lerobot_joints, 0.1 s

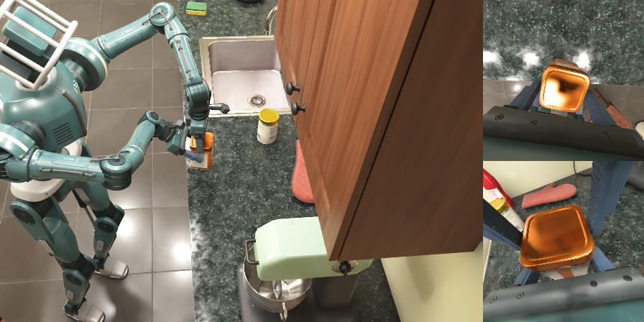R joints 85 -11 -106 88 -151 79 -78, 485 175 126, 80 18 -57, 22 -98 -1, 74. L joints -60 147 54 97 111 -70 66, 489 175 183, 5 2 -100, 22 -98 -1, 81. Torso joints 490. Camera 913 -976 1498, -15 64 -76, 96 29 5
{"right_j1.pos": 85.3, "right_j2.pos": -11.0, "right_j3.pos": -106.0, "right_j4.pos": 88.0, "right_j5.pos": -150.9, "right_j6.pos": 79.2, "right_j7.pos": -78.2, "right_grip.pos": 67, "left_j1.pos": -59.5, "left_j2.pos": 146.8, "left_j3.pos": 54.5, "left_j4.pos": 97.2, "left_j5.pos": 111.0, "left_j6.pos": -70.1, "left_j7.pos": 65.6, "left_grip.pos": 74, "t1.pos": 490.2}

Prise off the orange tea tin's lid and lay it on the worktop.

{"right_j1.pos": 85.4, "right_j2.pos": -11.0, "right_j3.pos": -106.0, "right_j4.pos": 88.0, "right_j5.pos": -150.9, "right_j6.pos": 79.5, "right_j7.pos": -78.3, "right_grip.pos": 58, "left_j1.pos": -58.9, "left_j2.pos": 146.7, "left_j3.pos": 54.5, "left_j4.pos": 97.4, "left_j5.pos": 111.2, "left_j6.pos": -70.7, "left_j7.pos": 65.6, "left_grip.pos": 65, "t1.pos": 490.3}
